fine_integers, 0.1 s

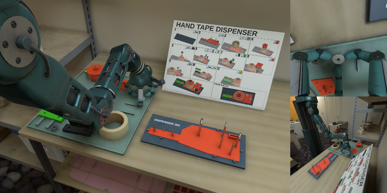R 576 -16 5, 0 0 -100, -76 65 0, 41, tips 0 -29 136, 25 14 136, -25 14 136. Base. Camera -103 -281 614, 73 27 -63, 33 -94 -1
57587,-1572,509,-13130,28521,59,4081,0,-2929,13607,2467,1424,13618,-2453,1416,13597,0,0,0

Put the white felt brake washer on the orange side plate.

57572,-1548,167,-13107,28512,48,4073,0,-2862,13647,2434,1440,13658,-2502,1387,13610,-6,0,1
